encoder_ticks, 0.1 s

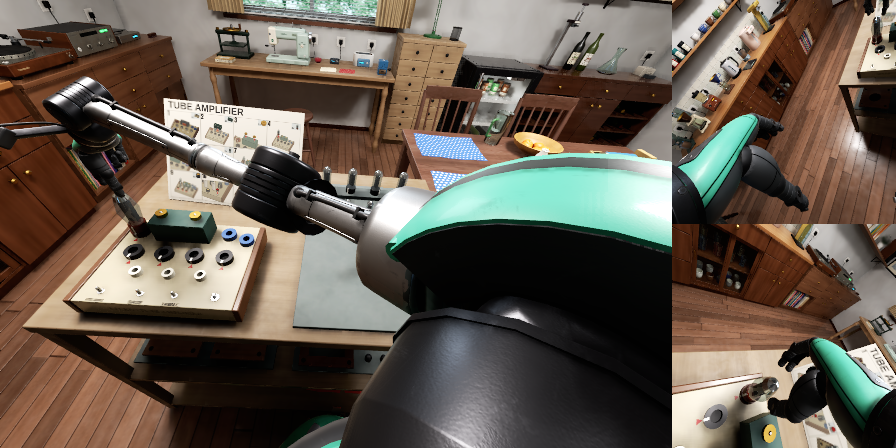R joints 77 7 -44 43 29 -68 24, 737 -118 201, 2 0 -100, 100 -1 2, 49, tips 15 14 124, 24 78 125, 7 79 125, -10 41 61, -22 40 56. L joints -8 66 66 129 87 -109 18, 310 415 395, 0 0 -100, -100 0 0, 96, tips 15 12 123, 21 -106 124, 4 -106 125, -13 -107 122, -28 -104 102. Torso joints 274. Base. Head -50 40. Camera 94 -65 553, 42 -58 -69, -76 -64 7
2923,2130,1553,2535,2380,1280,2323,49,15,14,124,24,78,125,7,79,125,-10,41,61,-22,40,56,1957,2804,2798,3519,3032,804,2257,96,15,12,123,21,-106,124,4,-106,125,-13,-107,122,-28,-104,102,274,0,0,2048,1477,2508

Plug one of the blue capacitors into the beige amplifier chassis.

2929,2128,1554,2532,2381,1275,2320,49,15,15,124,24,78,125,7,78,125,-10,40,62,-21,39,59,1957,2804,2798,3519,3032,805,2257,96,15,12,123,21,-106,124,4,-106,125,-13,-107,122,-28,-104,102,274,0,0,2048,1477,2508
